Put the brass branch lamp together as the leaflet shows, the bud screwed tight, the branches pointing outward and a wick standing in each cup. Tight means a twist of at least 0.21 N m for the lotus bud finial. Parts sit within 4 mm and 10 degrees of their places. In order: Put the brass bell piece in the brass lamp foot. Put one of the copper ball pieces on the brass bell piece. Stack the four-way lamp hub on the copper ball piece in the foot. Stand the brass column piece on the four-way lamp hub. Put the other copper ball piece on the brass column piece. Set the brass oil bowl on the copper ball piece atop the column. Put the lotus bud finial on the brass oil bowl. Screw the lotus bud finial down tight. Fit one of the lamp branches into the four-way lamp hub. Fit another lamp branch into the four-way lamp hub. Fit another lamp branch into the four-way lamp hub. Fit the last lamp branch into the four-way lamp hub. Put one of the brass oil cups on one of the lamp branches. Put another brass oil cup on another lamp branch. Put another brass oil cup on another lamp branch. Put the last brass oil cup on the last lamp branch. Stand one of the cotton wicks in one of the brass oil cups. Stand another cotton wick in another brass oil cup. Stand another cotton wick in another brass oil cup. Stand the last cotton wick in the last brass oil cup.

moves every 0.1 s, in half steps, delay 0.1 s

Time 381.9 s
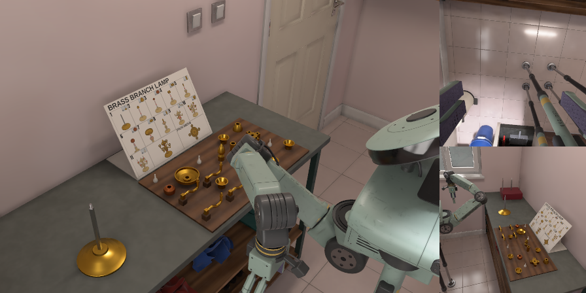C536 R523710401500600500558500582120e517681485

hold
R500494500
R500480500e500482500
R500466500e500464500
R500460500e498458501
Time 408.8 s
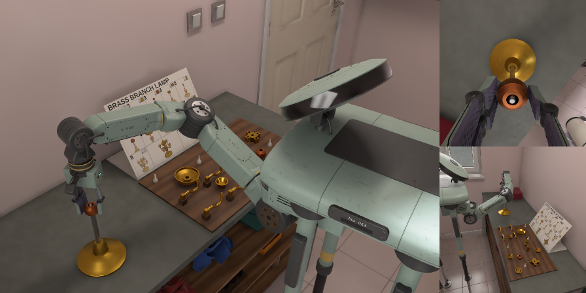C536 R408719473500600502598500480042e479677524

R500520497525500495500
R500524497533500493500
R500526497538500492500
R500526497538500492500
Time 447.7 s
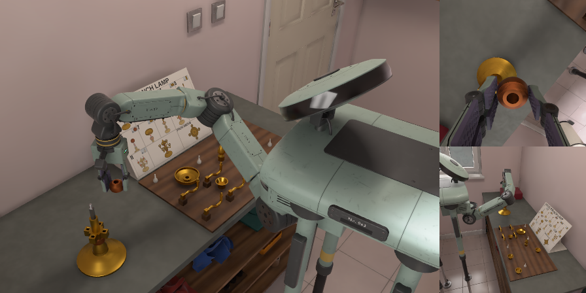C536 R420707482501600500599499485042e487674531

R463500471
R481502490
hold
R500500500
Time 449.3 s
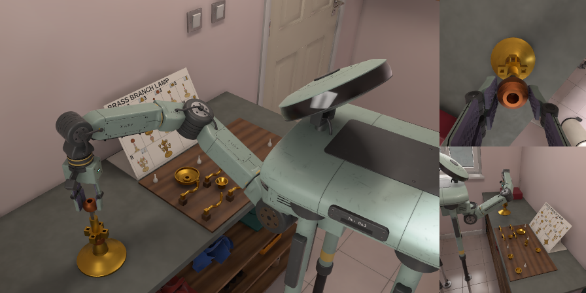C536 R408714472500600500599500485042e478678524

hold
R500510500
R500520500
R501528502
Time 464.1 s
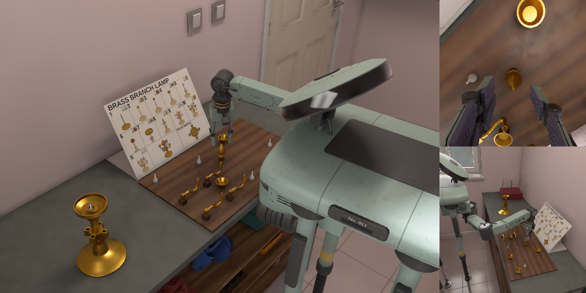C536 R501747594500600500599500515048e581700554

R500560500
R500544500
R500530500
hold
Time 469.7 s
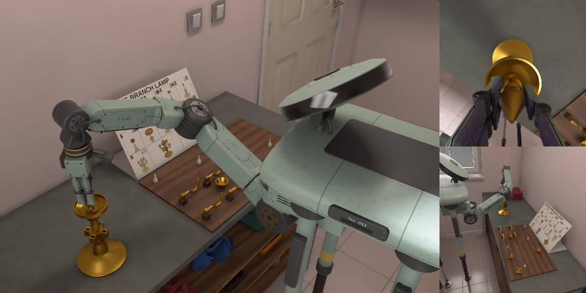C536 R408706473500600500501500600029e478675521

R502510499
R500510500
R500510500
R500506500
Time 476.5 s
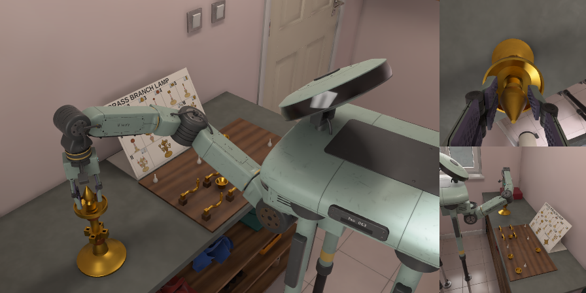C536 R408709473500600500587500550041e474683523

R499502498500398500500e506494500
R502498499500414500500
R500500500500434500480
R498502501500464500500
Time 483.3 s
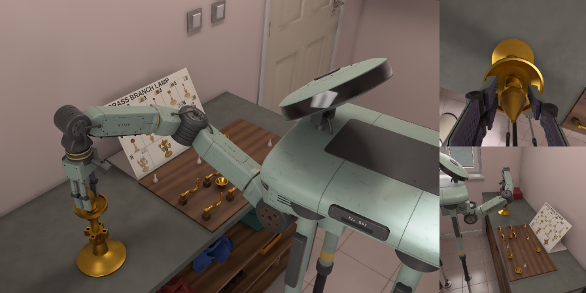C536 R408709473500600500529500596038e474683523

hold
R500500500500500500500
hold
hold
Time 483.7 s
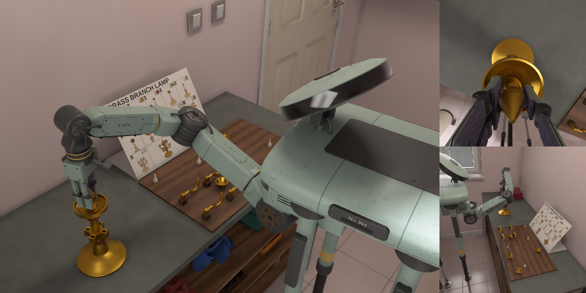C536 R408709473500600500528500596029e474683523

hold
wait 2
R499500498500526500500
R499500498500554500500
R500500500500580500500
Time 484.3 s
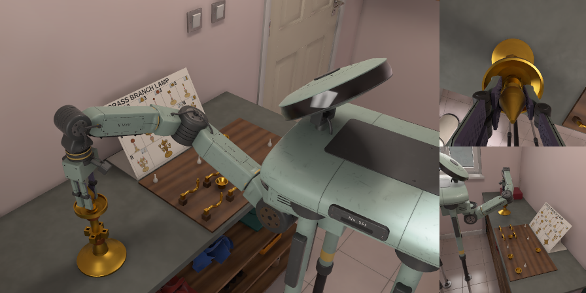C536 R408709473500600500546500589029e475682523

R500500500500598500500
R500500500500602500500e515472496
R500500500500604500500
R500500500500604500500
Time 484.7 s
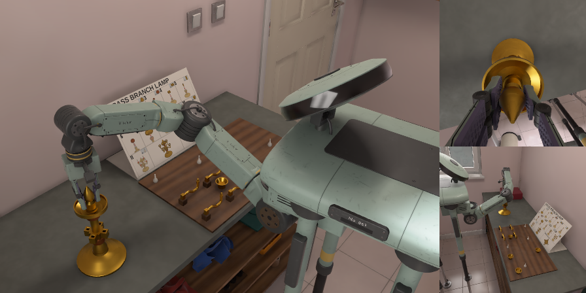C536 R408709473500600500595500533029e478677523

R500500500500604500500
R500500500500604500500e506488498
R500500500500604500500e500498500
R500500500500606500500e502496499
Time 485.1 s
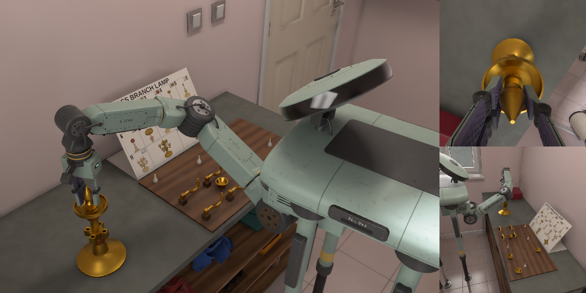C536 R408709473500600500590500456029e479674523

R500500500500606500500e497502500
R500500500500604500500
R501500502500606500500e497502500
R501500502500606500500
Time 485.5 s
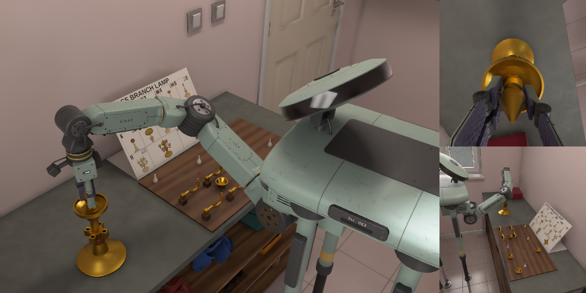C536 R408709473500600500531500405029e479674523

R503500500500604500500e502494499
R502500499500604500500e496504501
R502500499500606500500
R502500499500608500500e497502500
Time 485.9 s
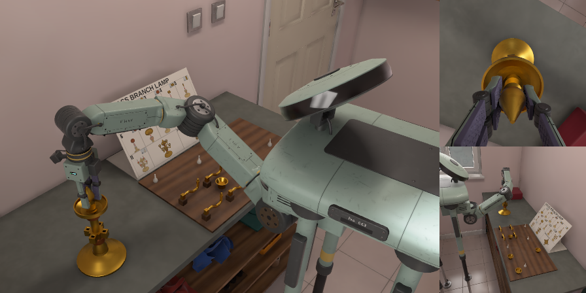C536 R408709473500600500454500411029e480673522

R502500499500604500500
R502500499500602500500e500502500
R502500499500606500500e498506501
R502500499500606500500e500500500
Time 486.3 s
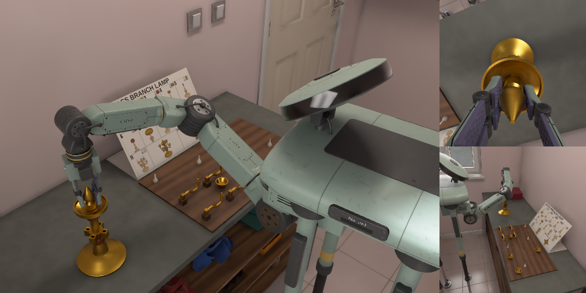C536 R408709473500600501405500469029e479674522

R502500499500604500500e498504501
R502500499500588500500
R502500499498566501512
R502500499498536501500
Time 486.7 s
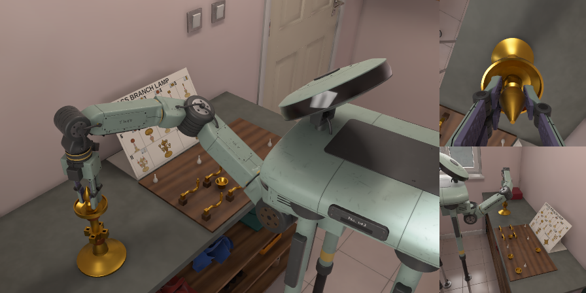C536 R408709473500600500406500534030e480673522

R502500499500512500500
hold
R500500500500496500500
R500500500500474500500
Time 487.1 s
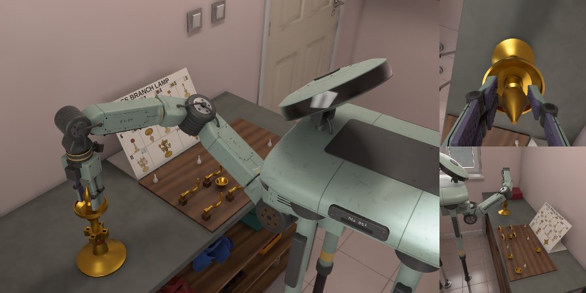C536 R409709472500600500407500538041e480672522

R500500500500448500500
R500500500500422500500
R500500500500404500500
R500500500500394500500e484530506
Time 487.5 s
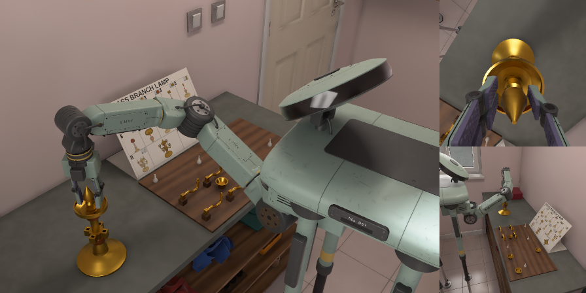C536 R409709473500600500401500484041e478676523

R500500500500394500500
R500502503500394500500
R501502502500396500500
R500500500500394500500
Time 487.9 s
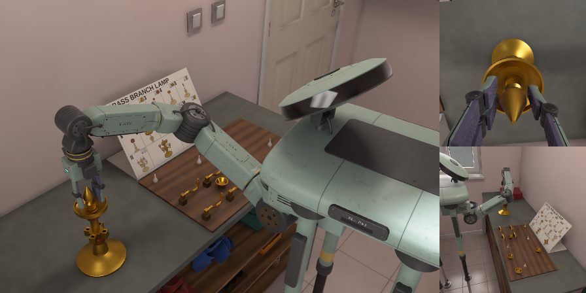C536 R409709473500600500442500419041e476681524

R500500500502392499500
R500500500500394500500e497502497
R500500500500392500500
R498498501500394500500
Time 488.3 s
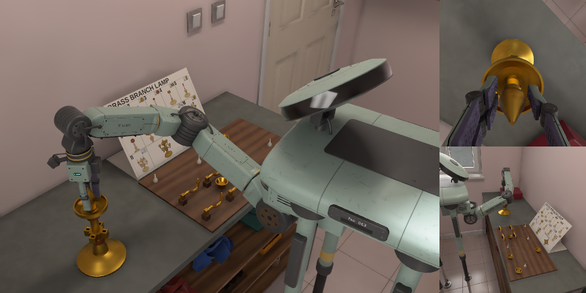C536 R409709473500600500518500402041e475683524

R497500500500392500500e503494500
R498502501500394500500
R501500502500394500500
R500500500500394500500e500500500
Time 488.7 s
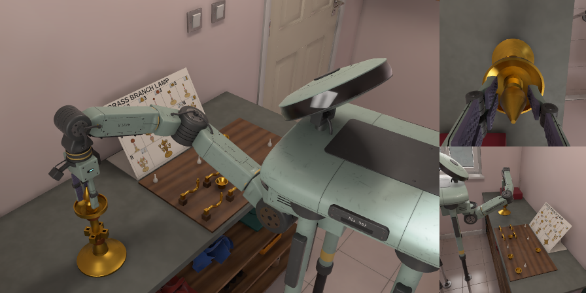C536 R408709473500600500583500445041e474684523

R499500498500394500500e504490499
R500500500500394500500
R500500500500394500500e500500500
R499500498500396500500e504494499
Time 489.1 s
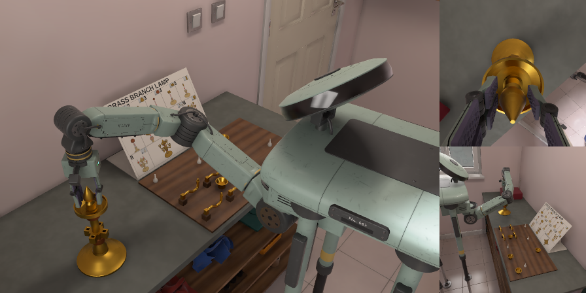C536 R408709473500600500598500520041e474683523

R500498500500392500500
R500500500500396500500e500500500
R499502498500396500500e503492500
R502500499500394500500
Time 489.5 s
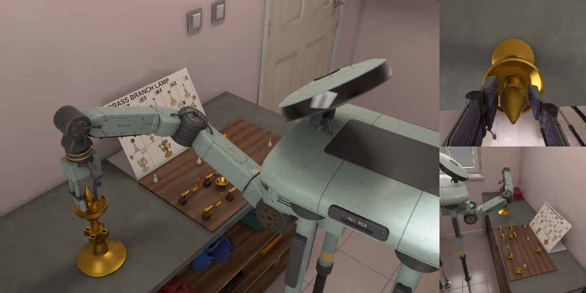C536 R408709473500600500554500584041e474683523

R502500499500396500500
R500500500500410500500e504494499
R500500500500434500481
R500498500500464500500
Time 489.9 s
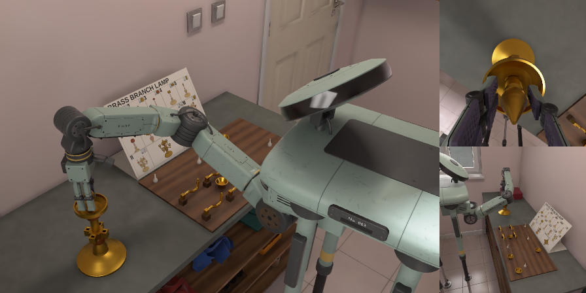C536 R408709473500600500491500600040e475683523

hold
hold
hold
hold
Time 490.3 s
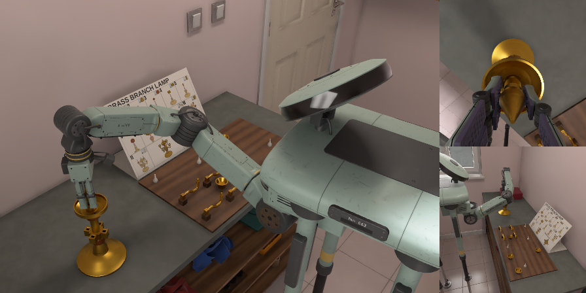C536 R408709473500600500485500599029e474683523

hold
hold
R502500499500524500500
R502500499500552500504
R502500499500578500500
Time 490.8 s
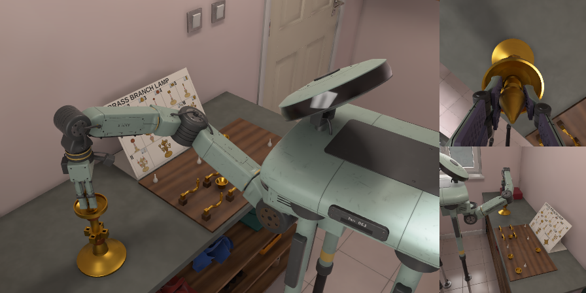C536 R408709473500600500497500600029e475682523

R502500499500594500500
R500500500500600500500
R500502500500602500500e513472497
R500502500500602500500
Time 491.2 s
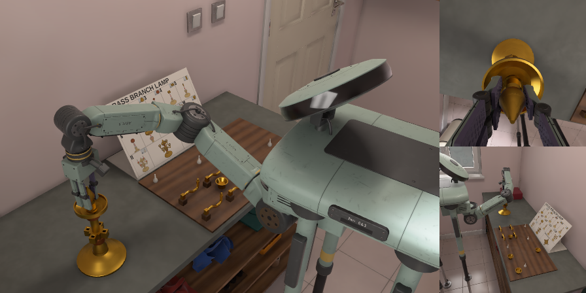C536 R408709473500600500561500579029e477678523

R500502500500602500500
R500500500500602500500
R500500500500602500500e502496499
R500500500502600499500
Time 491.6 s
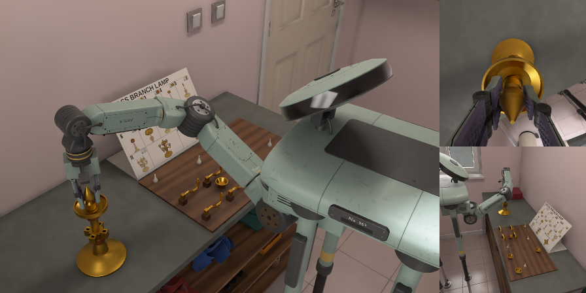C536 R408709473500600500599500515029e479674523

R500500500502602499500e499500498
R500500500500602500500e498502501
R500500500500602500500e500500500
R500500500500600500500e498504501
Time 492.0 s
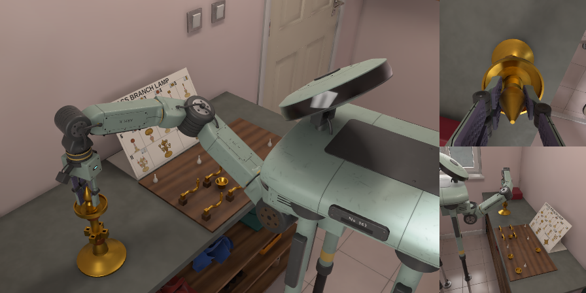C536 R408709473500600500582500443029e479674522

R500500500500602500500
R500500500500600500500e498504501
R500500500500600500500
R500500500500602500500e503498500
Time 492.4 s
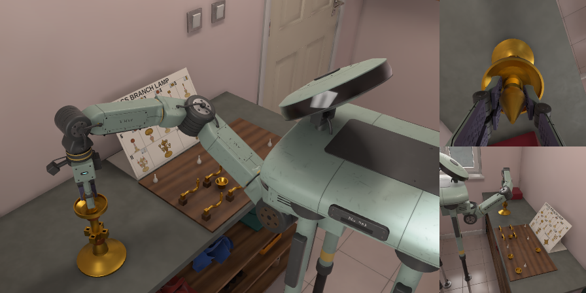C536 R408709473500600500519500402029e479674522

R500500500500596500500e498506501
R500500500500584500500
R500500500500568500500e506494500
R500500500500556500500e497508503
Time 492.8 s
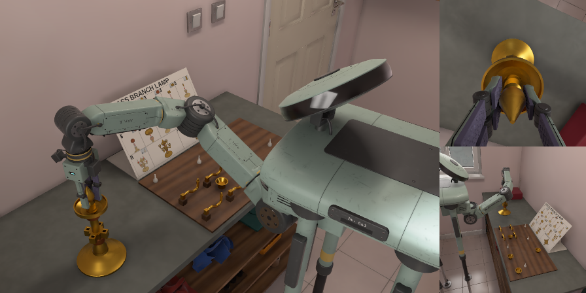C536 R408709473500600500454500411029e480673522

R500500500500552500500e495512504
R501500502500552500500
R501500502500552500500
R502500499500550500500
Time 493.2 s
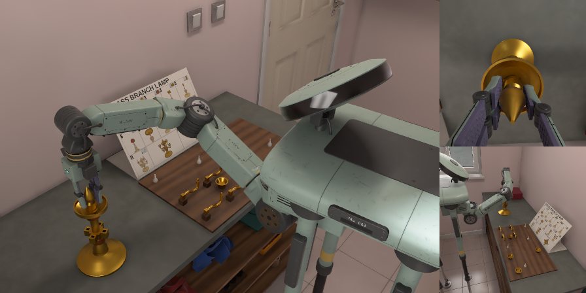C536 R408709473500600500423500436029e480674522

R502500499500550500500e498502501
R502500499500552500500e493514504
R502500499500550500500
R502500499500550500500
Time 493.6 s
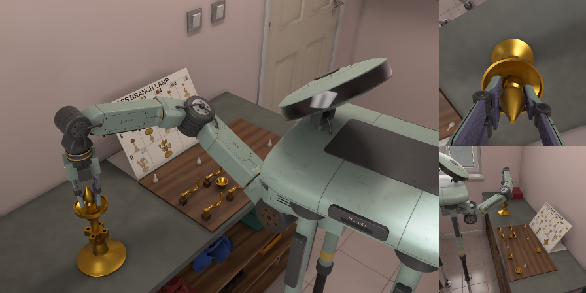C536 R408709473500600500405500469029e479674522

R502500499500548500500
R502500499500532500500
hold
hold
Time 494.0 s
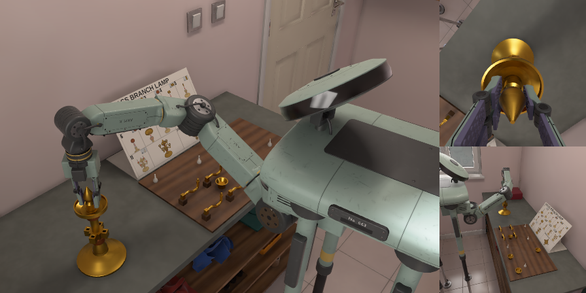C536 R408709473500600500400500495029e480673522

R500500500500500500500
hold
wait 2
R500500500500500500519
hold
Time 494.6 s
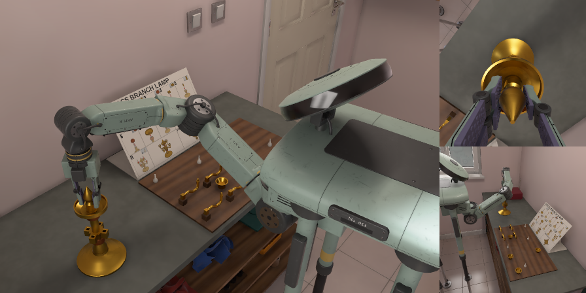C536 R408709473500600500400500495031e480673522

hold
hold
hold
hold
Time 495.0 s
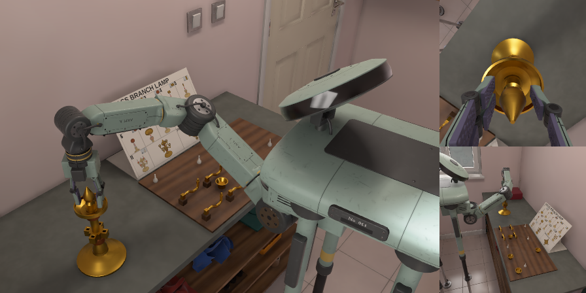C536 R408709473500600500400500495048e480673522

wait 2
R502490514500502500500
R503482531
R510476552500502500500
R523476567497504500480
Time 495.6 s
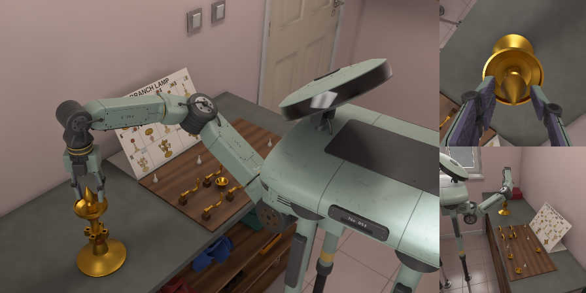C536 R409706479500600500400500497048e483671524

R550486578494510500500
R578504580493516501500e584510581
R597522575493520501500e590540594
R608532569492522499500e600548591
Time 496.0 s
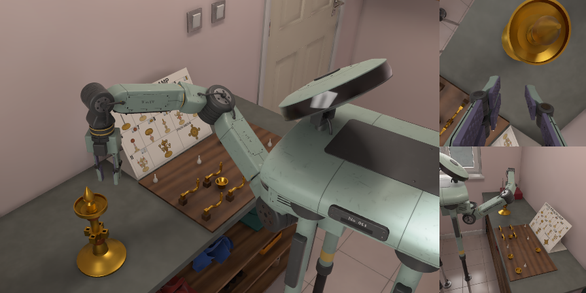C536 R424706496498600496400499508028e499674541

R611538563490522498500e613542578
R614538558489522499500e625538565
R613540554490522501500e636528547
R612542555492522499500
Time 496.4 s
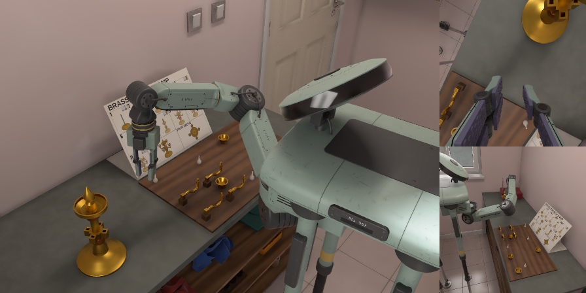C536 R448715509496599489403499524028e527682556

R612542555490522501500
R613542556490524501500
R613542556490522501500
R612542555491522502500e648554483
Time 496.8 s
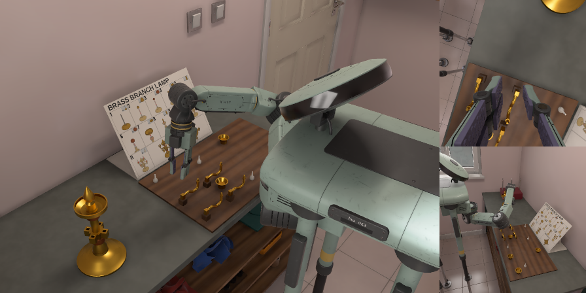C536 R472724522491598483409499540028e559694559

R610540553491522502500e645554467
R612542555491522502500e648536443
R609544555491522502500e638538431
R609548555493522504500
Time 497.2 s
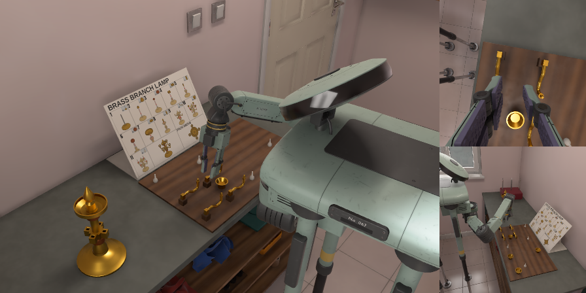C536 R496733534485597479417499555028e591704549

R597550549494518502500
R579548541496516501500e572540437
R554544527496512501500e557514444
R530536514e531502466
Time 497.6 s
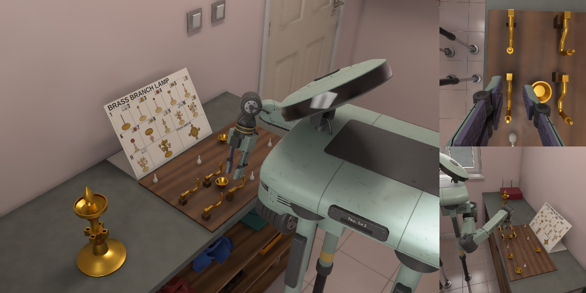C536 R513743543479595476424500565028e609714535

R511520507
R501506502
hold
hold
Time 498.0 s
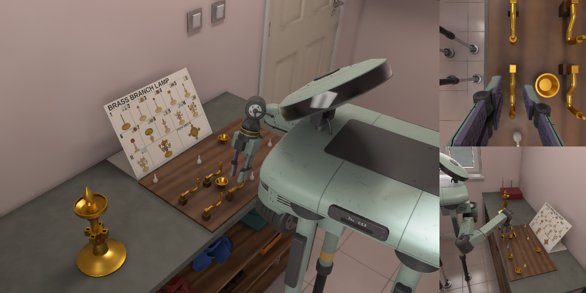C536 R515746544480595477424500565028e610714533

R501514502
R501532502
R501550502
R501558502
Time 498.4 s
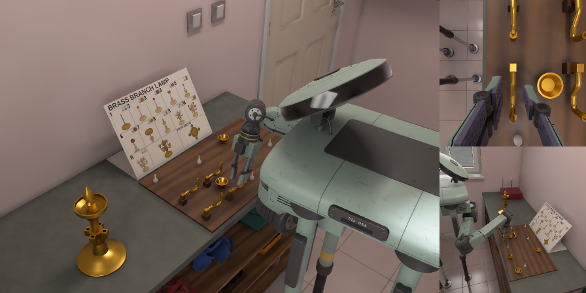C536 R515752544480595476424500565028e611717533

R500550500
R500534500
R500516500
R500504500
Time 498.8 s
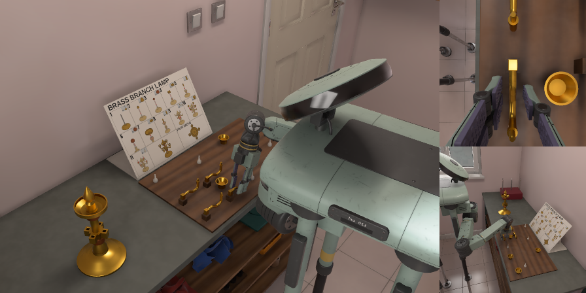C536 R515760544480595476424500565028e611721532

hold
R500500500500500500472
hold
hold
hold
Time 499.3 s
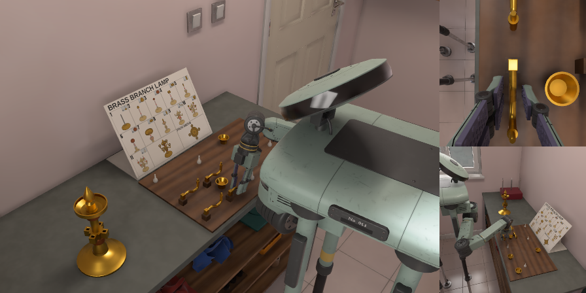C536 R515760544480595476424500565018e611721532

hold
hold
hold
hold
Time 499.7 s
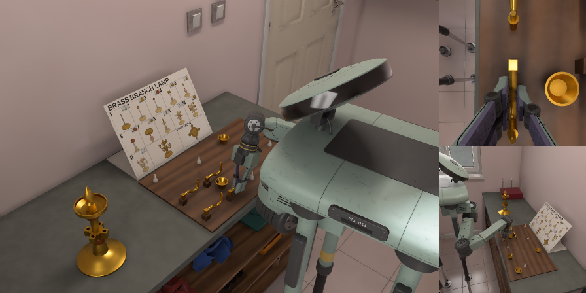C536 R515760544480595476424500565009e611721532

hold
hold
R500482500
R499462498500498500500
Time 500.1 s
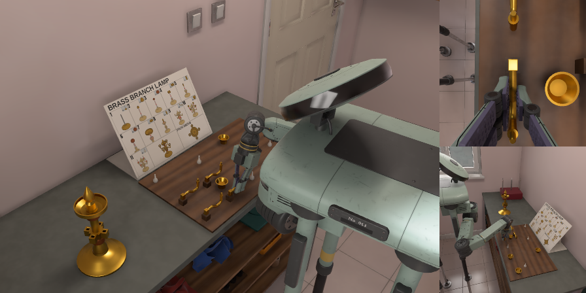C536 R515760544480595476424500565009e611721532

R494442492500492500500
R483428480500482500500e476468528
R464428460500464500500
R447442440500446500500
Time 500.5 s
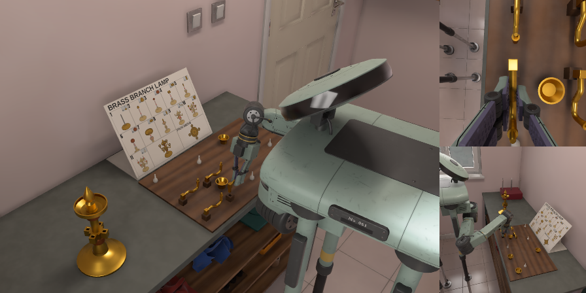C536 R512746541482595475418500557009e606713538

R438458429500436500500
R437470428500432500500
R437478428497432500500e397446558
R435480426497432500500e391442550
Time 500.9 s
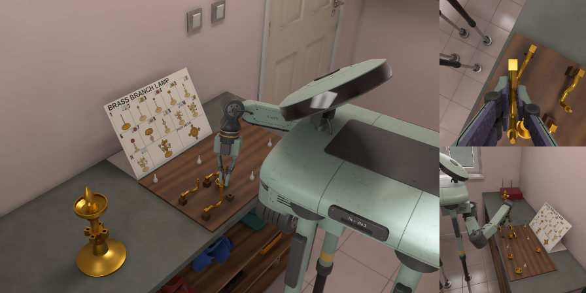C536 R499738526497596471401500512009e585703552

R435482426498432501500e374464549
R434484428500432503500e363478542
R434484428501432502500e352480533
R438484429500434500500
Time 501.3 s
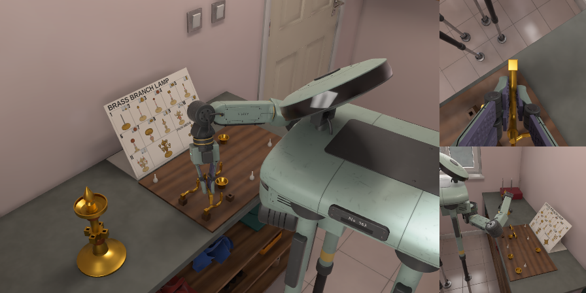C536 R485734510512596473408500461009e555696561

R435482429498432501500
R435484429498434501500
R435484429500434500500
R434482428501432502500e368456455
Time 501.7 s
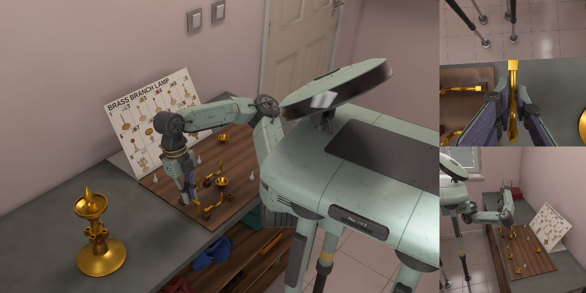C536 R471730494524595482439500421009e521692558

R434482428500432503500e380458444
R434482428500432503500
R435484429498434501500
R432484429498432501500
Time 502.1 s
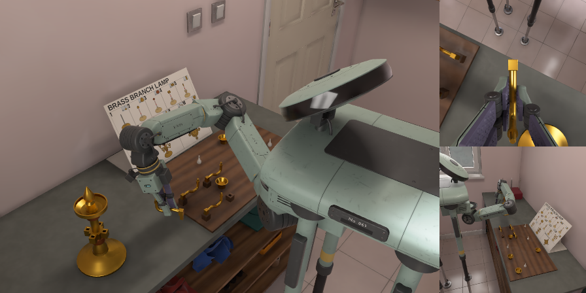C536 R457726478530595496487500401009e494686544

R432486432500432503500e405486418
R432488435500432503500e422474414
R428492440500432503500e429484413
R425498448500432503500e438494417
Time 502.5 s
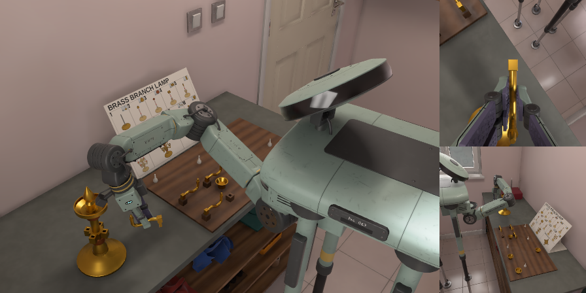C536 R442723463528595511538500407009e476683525

R421504459500432503500e451496426
R420510468500432503500e462496433
R416518474500432503500e465504440
R415522483498434501500e475502448
